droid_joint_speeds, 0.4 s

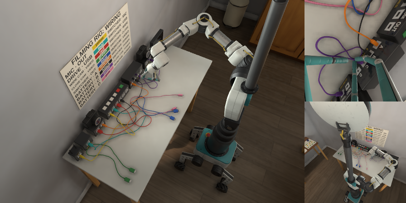R joints 111 26 -108 93 -107 66 -109, 681 -29 46, 47 0 -88, 88 2 47, 15, tips 0 -29 167, 6 1 199, -6 1 199. Torso joints 247. Base. Camera 146 858 1367, 25 -47 -85, -88 -47 0

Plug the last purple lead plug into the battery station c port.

[-0.01, -0.01, 0.00, -0.03, 0.01, 0.00, -0.02, 0.84, 0.000, 0.000, 0.000, 0.000, 0.000, 0.000, 0.000, 0.000, 0.000, 0.000, 0.000, 0.000, 0.000]
